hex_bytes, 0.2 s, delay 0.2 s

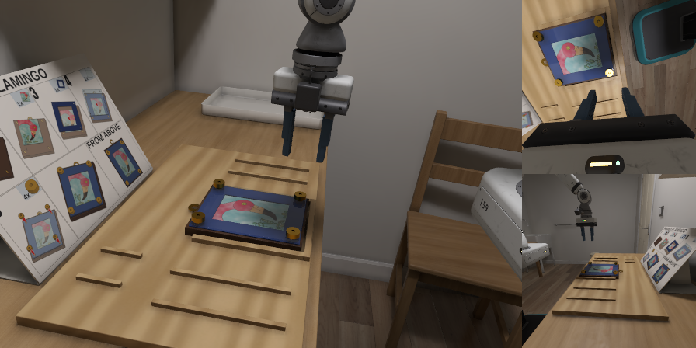R 87 240 587, 0 100 1, 96 1 -29, 44. Camera 444, 3 44 90, 100 -8 0

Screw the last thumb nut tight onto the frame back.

done
